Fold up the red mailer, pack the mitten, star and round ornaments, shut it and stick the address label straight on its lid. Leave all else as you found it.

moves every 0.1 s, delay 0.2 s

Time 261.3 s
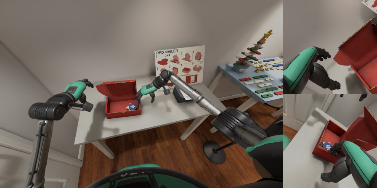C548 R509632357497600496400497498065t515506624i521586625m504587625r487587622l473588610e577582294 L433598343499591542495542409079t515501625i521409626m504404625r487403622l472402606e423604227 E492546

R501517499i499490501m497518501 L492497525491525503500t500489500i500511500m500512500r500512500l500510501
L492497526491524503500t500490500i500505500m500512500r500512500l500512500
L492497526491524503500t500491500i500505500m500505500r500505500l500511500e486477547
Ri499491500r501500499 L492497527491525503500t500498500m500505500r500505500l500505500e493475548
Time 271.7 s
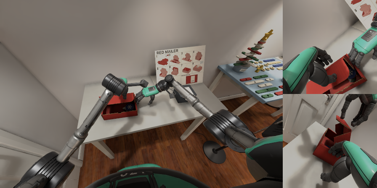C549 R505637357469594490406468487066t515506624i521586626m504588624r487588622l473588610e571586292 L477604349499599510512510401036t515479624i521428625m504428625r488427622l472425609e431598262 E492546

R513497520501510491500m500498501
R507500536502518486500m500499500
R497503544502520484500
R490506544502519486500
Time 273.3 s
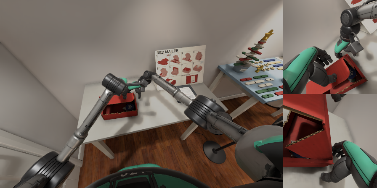C549 R488641376499600496405500530065t515506624i521586626m504587626r487588622l473588610e553578302 L477604349499599510512510401036t515479624i521428625m504428625r488427622l472425609e431598262 E492546

L499501501498499500500t500504500i500497500m500497500r500497500l500497500
R500499499 L496506505488499499500i500496500m500496500l500496500e495489519
R499499498 L493511509478498497500r500497500e489477535
R499501498 L489513512471497496500e488469541
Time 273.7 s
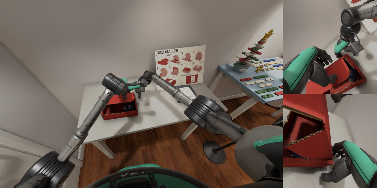C549 R488641376499600496405500530065t515506624i521586626m504587626r487588622l473588610e553578302 L477604349499600508513508401039t515480624i521426625m504426625r487425622l472423609e431598263 E492546

R498501499500499500500 L489514510474497496500e490470534
R499500499 L494515501494499499500e484490506
L499518490515500502500t499499501
L502521485524500504500e482523461
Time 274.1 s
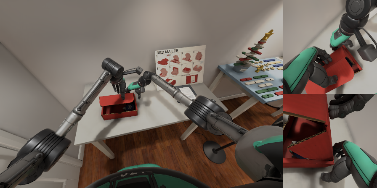C549 R488642375499600496404500529065t515506624i521586626m504587626r487588622l473588610e553578302 L474610351504596473515473405045t516484624i521424625m504424625r487423622l472421609e427588277 E492546

L502520489523500503500e487520463
L502517497514501502500t499497500
L500514503t499496499
L499508504t500495499
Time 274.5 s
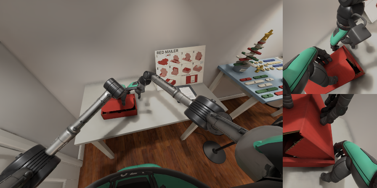C549 R488641375499600497404500529066t515506624i521587625m504587626r487588622l473588610e553578303 L474617349500600502516502401047t515486625i521424625m504424625r487423622l472421609e420593267 E492546

L499504502501500500500
Lt501492499i500502500m500501500r500504500l500504500
Lt501490499i500504500m500502500r500506500l500506500
hold
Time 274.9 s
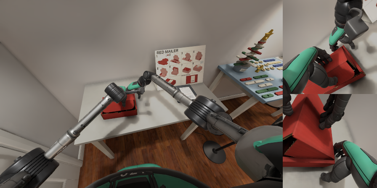C549 R488641375499600497404500529066t515506624i521587625m504587626r487588622l473588610e553578302 L474620350499600504515504401049t514487625i521424625m504423625r487423622l472421609e420594264 E492546

L498503503503500501500
L498504504506500501500
Ri501498500 L498505507502500500500i500501500
L498507509497500499500
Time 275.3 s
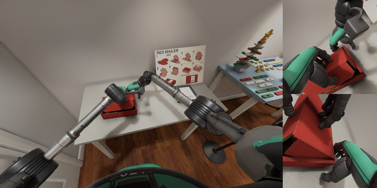C549 R488641375499600497404500529066t515506624i520588625m504587626r487588622l473588610e553578302 L474620350498600507515507401046t514486624i521427625m504425625r488429622l472427609e419594264 E492546

L498510505501500500500
L500514497510500502500t501493500i500499500
L501516491516500503500t501494500i500498500m500499500
Ri502497500 L502516490517500503500t501495500
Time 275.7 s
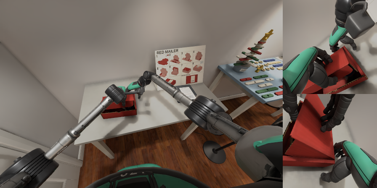C549 R488641375499600497404500530066t515506624i520588625m504587626r487588622l473588610e553578302 L473623352499600509515509402046t514487624i521427625m504425625r488429622l472427609e419594264 E492546

L502511493512500501500t501495500i500498500
Lt501491499i500501500m500502500
Lt501490499i500502500
Ri502498500 Lr500502499
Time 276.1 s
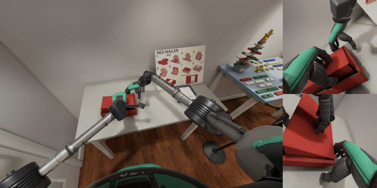C549 R488641375499600497404500530065t515506624i521587625m504587626r487588622l473588610e553578302 L474627350496596528515528405049t514488625i521424625m504423625r487428622l472427609e417597255 E492546

hold
hold
L500500500500502500500t501495500i500501500m500501500r500501500
L500501498499503500500t500501500i500499500m500500501r500499500
L500501498498502500500m500499500r500498500l500499500
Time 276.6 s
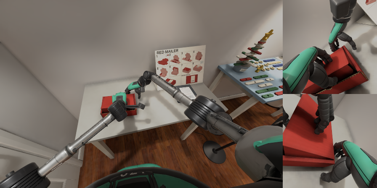C549 R488641375499600497404500530065t515506624i521587625m504587626r487588622l473588610e553578302 L474627350496596528515528405048t514487624i521425625m504423625r487429621l472427609e416597254 E492546

L501501497t499501500i500498500m500498500r500497500l500498500
L501502497498500499500t499499500i500498500m500498500r500497500l500497500
L501503496497500499500t499500500i500498500m500497500r500497500l500496500
L501506496497500500500t500505500i500489500m500491500r500488500l500487500
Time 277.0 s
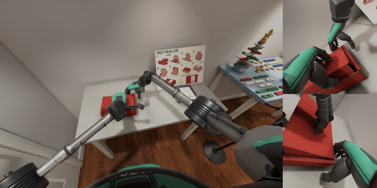C549 R488641375499600497404500530065t515506624i521587625m504587626r487588622l473588610e553578302 L474627349496596526513527404055t514492624i521423625m504421625r487427621l472426609e416597254 E492546

L501509495497500500500t501510500i500483500m501486500r500484501l500482498
L501511494t501507500i500483499m501486500r500485500
L501511494t501503500i500489499m501491500
L501511495i500495499e498500497
